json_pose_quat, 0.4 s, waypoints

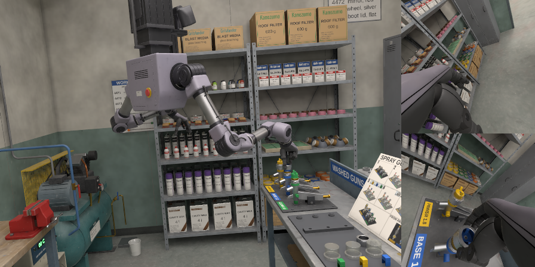R 490 -380 170, 0 0 -100, 94 34 0, 38, tips 15 20 124, 23 73 125, 5 72 125, -12 42 56, -28 39 51. L 401 362 323, 0 0 -100, -100 0 0, 96, tips 15 12 123, 26 -105 124, 5 -106 125, -16 -106 122, -40 -102 103. Base. Camera -892 -1358 583, 64 76 -13, 76 -65 -8
{"right": {"position": [0.490, -0.380, 0.170], "rotation": [0.001, 0.573, 0.820, -0.001], "gripper": 0.038, "thumb": [0.015, 0.020, 0.124], "index": [0.023, 0.073, 0.125], "middle": [0.005, 0.072, 0.125], "ring": [-0.012, 0.042, 0.056], "little": [-0.028, 0.039, 0.051]}, "left": {"position": [0.401, 0.362, 0.323], "rotation": [0.000, -0.707, 0.707, 0.000], "gripper": 0.096, "thumb": [0.015, 0.012, 0.123], "index": [0.026, -0.105, 0.124], "middle": [0.005, -0.106, 0.125], "ring": [-0.016, -0.106, 0.122], "little": [-0.040, -0.102, 0.103]}, "base": [0.000, 0.000, 0.000]}

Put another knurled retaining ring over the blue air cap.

{"right": {"position": [0.490, -0.380, 0.159], "rotation": [-0.002, 0.575, 0.818, 0.000], "gripper": 0.024, "thumb": [0.018, 0.048, 0.116], "index": [0.022, 0.057, 0.121], "middle": [0.005, 0.058, 0.120], "little": [-0.027, 0.039, 0.052]}}
